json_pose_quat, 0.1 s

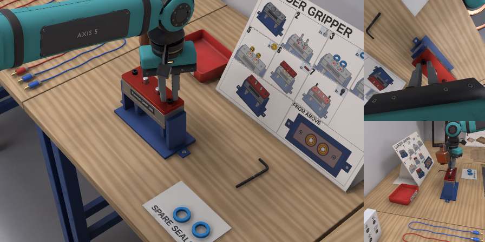R 543 2 136, 0 -1 -100, -87 50 -1, 14. Camera -19 -731 956, 45 55 -70, 77 -63 0
{"arm": {"position": [0.543, 0.002, 0.136], "rotation": [0.000, 0.501, -0.865, 0.004], "gripper": 0.014}}

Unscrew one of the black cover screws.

{"arm": {"position": [0.539, -0.012, 0.136], "rotation": [-0.001, 0.501, -0.865, 0.002]}}
